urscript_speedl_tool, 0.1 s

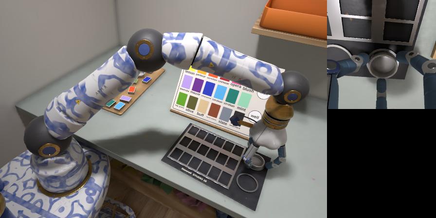R 291 514 396, 1 100 -1, 84 -1 54, 51, tips 0 -31 146, 31 18 148, -31 18 148. Base. Camera 540, 2 64 77, 100 -4 0

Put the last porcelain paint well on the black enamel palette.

speedl(in_tool([0.000, 0.000, 0.000, 0.00, 0.00, 0.00]), a=5)
rq_move(153)
set_thumb([0.000, -0.015, 0.001])
set_index([0.008, 0.001, -0.010])
set_middle([-0.008, 0.001, -0.010])
set_base([0.000, 0.000, 0.00])
